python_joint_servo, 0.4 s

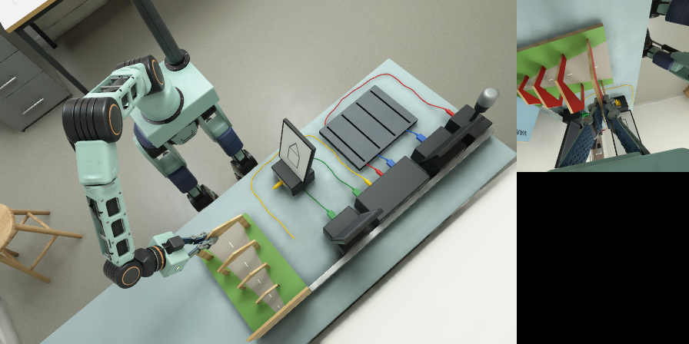R joints 26 45 -14 92 41 76 -150, 468 -140 173, 0 63 -78, -100 -1 0, 5. Torso joints 416. Base. Camera 830 -12 1185, -39 10 -92, 61 77 -18
arm.servo_j([0.455, 0.793, -0.238, 1.613, 0.710, 1.321, -2.627])
arm.gripper.move(0.005)
torso.move(0.416)
base.move(0.000, 0.000, 0.000)

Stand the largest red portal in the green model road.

arm.servo_j([0.456, 0.802, -0.236, 1.611, 0.711, 1.316, -2.627])
arm.gripper.move(0.000)
